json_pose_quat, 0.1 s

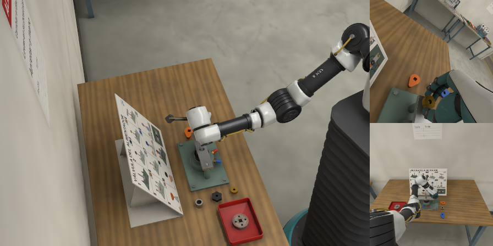R 492 -437 110, 0 0 -100, -51 -86 0, 17, tips 14 30 124, 24 62 125, 5 62 125, -10 43 56, -22 42 51. Base. Camera 1062 681 1562, -28 -61 -74, -88 48 -5
{"arm": {"position": [0.492, -0.437, 0.110], "rotation": [0.001, -0.964, 0.266, 0.002], "gripper": 0.017, "thumb": [0.014, 0.030, 0.124], "index": [0.024, 0.062, 0.125], "middle": [0.005, 0.062, 0.125], "ring": [-0.010, 0.043, 0.056], "little": [-0.022, 0.042, 0.051]}, "base": [0.000, 0.000, 0.000]}

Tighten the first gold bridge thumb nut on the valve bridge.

{"arm": {"position": [0.493, -0.437, 0.111], "rotation": [0.001, -0.974, 0.226, 0.003], "gripper": 0.014, "thumb": [0.014, 0.029, 0.124], "index": [0.024, 0.063, 0.125], "little": [-0.021, 0.042, 0.051]}}
